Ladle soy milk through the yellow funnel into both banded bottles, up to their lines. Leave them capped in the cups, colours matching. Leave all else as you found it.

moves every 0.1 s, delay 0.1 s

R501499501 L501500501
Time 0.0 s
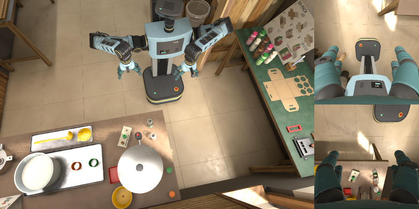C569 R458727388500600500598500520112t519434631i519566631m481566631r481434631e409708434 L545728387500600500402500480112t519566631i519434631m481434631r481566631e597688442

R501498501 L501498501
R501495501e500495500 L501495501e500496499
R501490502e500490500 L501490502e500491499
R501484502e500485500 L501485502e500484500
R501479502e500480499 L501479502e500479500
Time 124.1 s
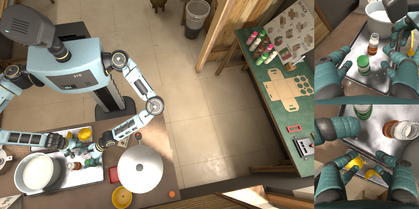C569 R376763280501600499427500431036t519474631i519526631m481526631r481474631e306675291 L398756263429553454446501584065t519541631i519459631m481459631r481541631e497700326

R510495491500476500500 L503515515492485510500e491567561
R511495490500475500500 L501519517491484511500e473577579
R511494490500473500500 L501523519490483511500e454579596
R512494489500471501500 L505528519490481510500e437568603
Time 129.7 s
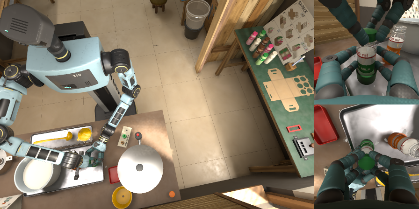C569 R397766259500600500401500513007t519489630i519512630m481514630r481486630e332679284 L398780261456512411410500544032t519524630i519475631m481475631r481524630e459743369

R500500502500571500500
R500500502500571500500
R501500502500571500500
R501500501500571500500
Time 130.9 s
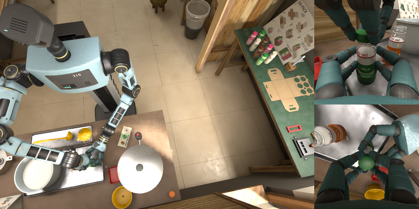C569 R397766260500600500586500551007t519489630i519512630m481514630r481486630e332678284 L398780261456512411410499544032t519524630i519475631m481475631r481524630e459742369

R500500501500539500500
hold
Rt499511495i500482491m500480490r500520490
Rt499508497i500485493m500483493r500517493
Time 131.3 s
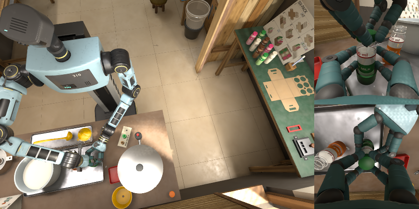C569 R397766259500600500599500511007t519489630i519512630m481514630r481486630e332679284 L398780261456512411410500544032t519524630i519475631m481475631r481524630e459742369

hold
hold
Rt500507497i500487494m500485494r500515494
Rt500500499i500496498m500494497r500506497
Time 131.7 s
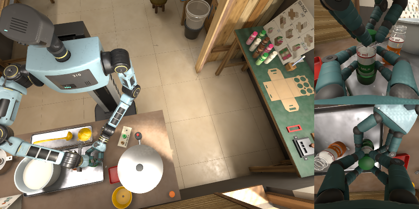C569 R397766259500600500599500511008t519488630i519512630m481514630r481486631e332679284 L397780261456512411410500544032t519524630i519475631m481475631r481524630e459742369

Rt499492501i500506501m500504500r500496500
Rt499490501i500510501m500508500r500492500
Rt499490501i500511501m500509501r500492501
Rr500492501
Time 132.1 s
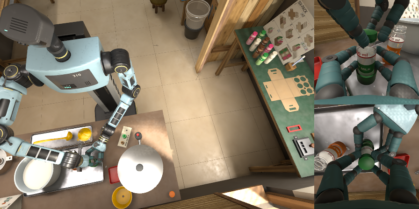C569 R397766260500600500599500511022t519480631i519519631m481519630r481481631e332679284 L398780261456512411410500544032t519524630i519475631m481475631r481524630e459742369

R500499501t500498500i500503500m500503500r500497500
Rt500501500m500501500
Ri500499500m500499500r500501500
hold
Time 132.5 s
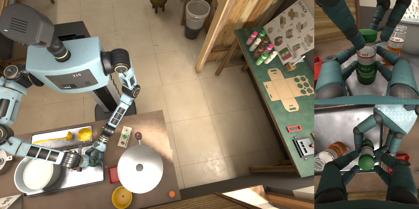C569 R397766260500600500599500511030t518477631i519524631m481523631r481476631e332679284 L398780261456512411410500544032t519524630i519475631m481475631r481524630e459742369

R501499500501492500500
R501499500501477500500
R501499501500459500500e504498499
R500499501500443500500
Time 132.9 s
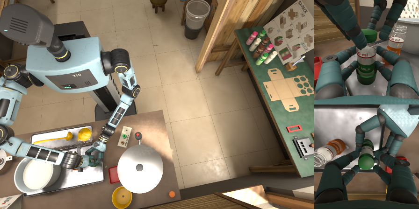C569 R397766259500600501597500525029t518478631i519523631m481523631r481477631e332679284 L398780261456512411410500544032t519524630i519475631m481475631r481524630e459742369

R500499501500432500500
R500499501500427500500
R500499501500426500500
R500499501500425500500
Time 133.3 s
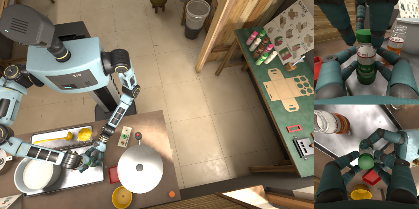C569 R397766259500600501552500585029t518478631i519523631m481523631r481477631e332678284 L398780261456512411410500544032t519524630i519475631m481475631r481524630e459743369

R500499501500425500500
R500500501500425500500
R500500501500425500500e501499500
R500500501500425499500
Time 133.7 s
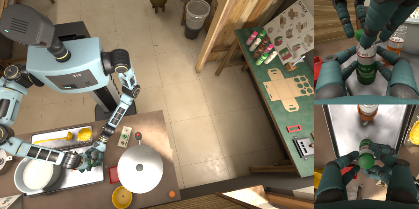C569 R397766259499600500468499595029t518478631i519523631m481523631r481477631e332679284 L398780261456512411410500544032t519524630i519475631m481475631r481524630e459743369

R500499501500425499500
R500499501500426500500
R500500501500429500500
R500500501500434500500
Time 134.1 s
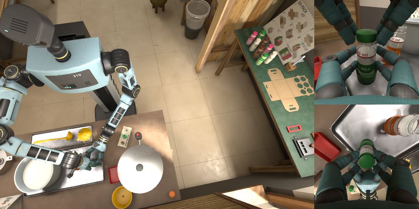C569 R397766259500600500407500537029t518478631i519523631m481523631r481477631e332679284 L398780261456512411410500544032t519524630i519475631m481475631r481524630e459743369

R500500501500449500500
R500499501500469500500
hold
Lt500484495m500525490
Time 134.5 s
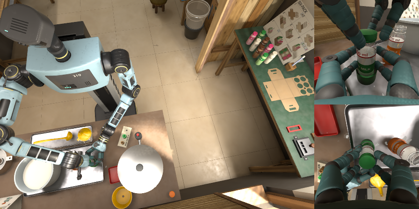C569 R397766260499600500401500484029t518478631i519523631m481523631r481477631e332679284 L398780261456512411410500544032t519524630i519475631m481475631r481524630e459743369

hold
hold
R499500501t500505500i500495500m500495500r500505500
R499500500499501499500
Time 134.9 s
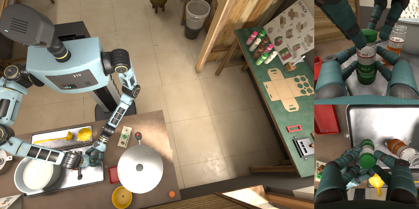C569 R397766260499600500402500482029t518478631i519523631m481522631r481477631e332679284 L398780261456512411410500544032t519524630i519475631m481475631r481524630e459743369

Rt500505500i500495500m500495500r500505500
Rt500505500i500495500m500495500r500505500
Rt500505500i500495500m500495500r500505500
Rt501500500i500495500m500495500r500505500
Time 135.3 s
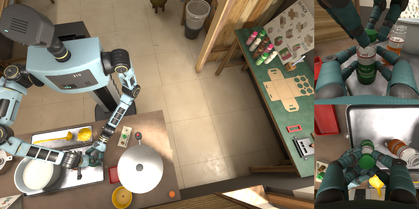C569 R397766259500600500402500483017t518484631i519517631m481517631r481483631e331679284 L398780261456512411410500544032t519524630i519475631m481475631r481524630e459743369

Rt500499500i500500499m500501500r500506500
R500500501500502500500t500507497i500490496m500491496r500509496
R500500501500515500500t500513495i500482492m500483492r500517492e501497500
R500500501500530500500t500513495i500480492m500481492r500518491
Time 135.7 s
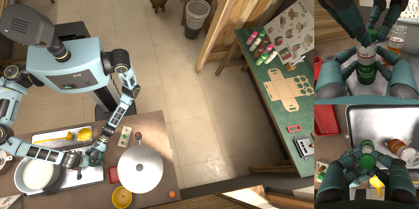C569 R397766259500600500401500484014t519485631i519516631m481515631r481486631e331679284 L398780261456512411410500544032t519524630i519475631m481475631r481524630e459743369

R500499501500548500500
R500499501500560500500
R500499501500567500500t500512495i500481491m500483492r500518491
R500499501500569500500t500513495i500479490m500480491r500520490
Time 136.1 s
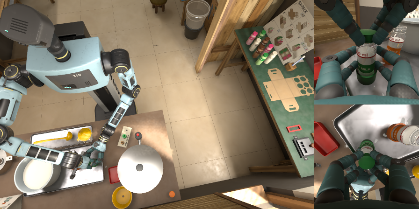C569 R397766259500600500408500538012t519486630i519514631m481513630r481487631e331679284 L398780261456512411410500544032t519524630i519475631m481475631r481524630e459743369

R500499501500570500500t499515493i500476488m500478489r500522488e501498500
R500499501500571499500t499516493i500475487m500477488r500523487
R500499501500571499500m500478489r500523488
R500499501501571500500i500476488
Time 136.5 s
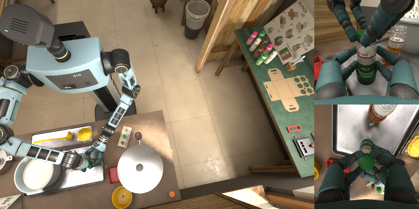C569 R397766259500600499464501593011t519487630i519514631m481513630r481488630e332679284 L397780261456512411410500544032t519524630i519475631m481475631r481524630e459743369

R500499501501571500500
R500499501501570500500
R500499502500565500500e500499500
R500499502500557500500t499513495i500479490m500481491r500518491
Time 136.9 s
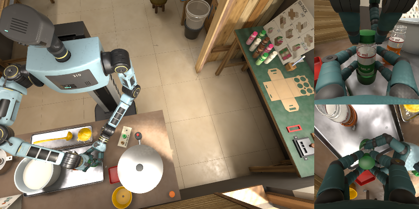C569 R397766259500600500543500590010t519487630i519513630m481513630r481488630e332679284 L398780261456512411410500545032t519524630i519475631m481475631r481524630e459743369

R500499501500539500500t499514494i500478489m500478489r500521489
R500499501500521500500t499515493i500477488m500477488r500522488
hold
Lt500485496i500526489
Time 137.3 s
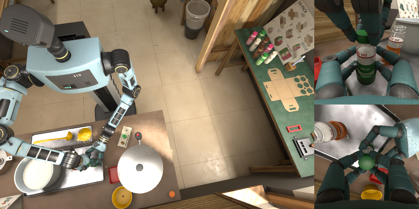C569 R397766259500600500576500565009t519487630i519512630m481513630r481488630e332679284 L397780261455512412411500545032t519523630i519475631m481475631r481523630e460743369

hold
hold
hold
hold
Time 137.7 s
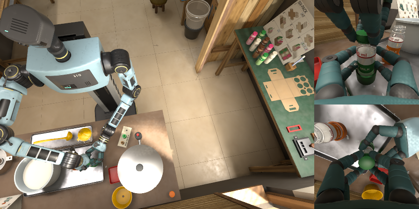C569 R397766259500600500577500564009t519487630i519512630m481513630r481489630e332679284 L397780261455512412411500545032t519523630i519475631m481475631r481523630e460743369

R500498501
hold
hold
Rt500508497i500488495m500488495r500511495 Lt500493499i500514496m500514496r500488497
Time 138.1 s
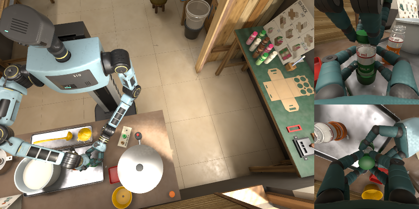C569 R397766259500600500577500564009t519487630i519512630m481513630r481489630e332679284 L397780261455512412411500545032t519523630i519475631m481475631r481523630e460743369

R500498502t500500499i500499500m500499500r500500499 Lt499500500i500500501m500499500r500499500
Rt500498500i500502500m500502500r500498500 Lt500502500i500498500m500498500r500502500
Rt500496500i500504500m500504500r500496500 Lt500504500i500496500m500497500r500504500
Rt499490500i500511500m500511500r500489500 Lt500510500i500490499m500491500r500510500
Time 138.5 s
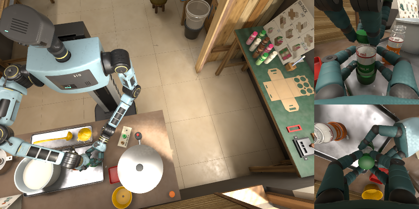C569 R397766259500600500577500564013t519485630i519514631m481514631r481486630e332679284 L398780261455512411411500545037t518526631i519472632m481472631r481525630e460743369

Rt499488501i500513500m500513500r500487500 Lt500519500i500484499m500483499r500520500
Ri500511500m500510500r500489500 Lt500517500m500487500r500516501
Rt500497500i500505500m500504500r500495500 Lt500508500i500492500r500510501
Ri500501500r500499500 Lr500503500
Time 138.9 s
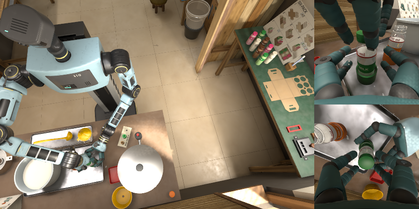C569 R397766260500600500577500564037t519473631i519526631m481526631r481474631e332679284 L398780261456512411410500544069t519544631i519459631m481458631r481542631e459743369

Rt500501500i500499500
hold
hold
R500498501 L500499502
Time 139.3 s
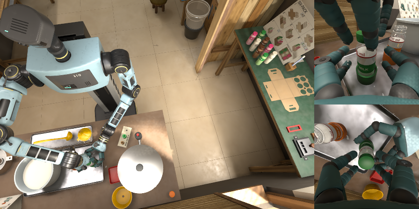C569 R397766259500600500577500563036t519474631i519526631m481526631r481473631e332679284 L398780261456512411410500544071t519544631i519457631m481457631r481543631e459743369

R500496501 L501499503
R500491501 L504498508
R500484501 L508497517e511499513
R500480501 L513496526
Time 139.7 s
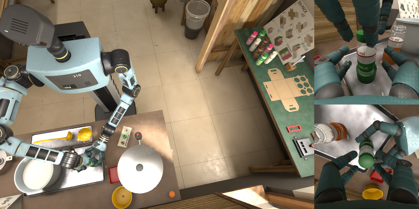C569 R397764259500600500577500563036t519474631i519526631m481526631r481473631e331678284 L398779262456512411410499544071t519544631i519457631m481457631r481543631e459743370

R500481501 L516495533
R500487501 L516495532
R500492501 L512496525
L507497515
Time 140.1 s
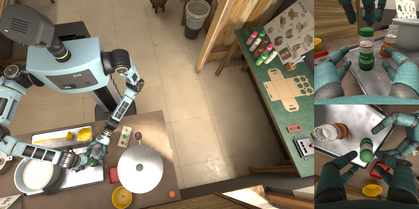C569 R397759260500600500577500563036t519474631i519526631m481526631r481473631e330675284 L403778272456513411410499544071t519544631i519457631m481457631r481543631e465742379

hold
hold
hold
B500500499
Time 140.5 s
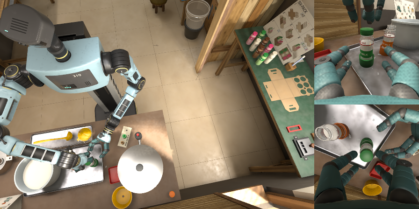C569 R397758259500600500577500563036t519474631i519526631m481526631r481473631e330675284 L404778274456512411410500544071t519544631i519457631m481457631r481543631e467741382

B499503492
L500500501 B498508479
B497514464
B496519450
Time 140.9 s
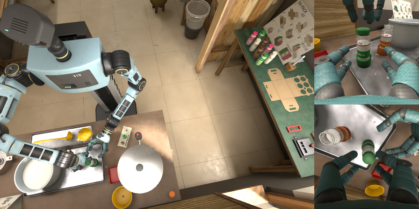C569 R393758260500600500580500560036t519474631i519526631m481526631r481473631e328675286 L401778275452512413412500548071t519544631i519457631m481457631r481543631e468741381

B495523440
B494525433
B494527429
B494527428
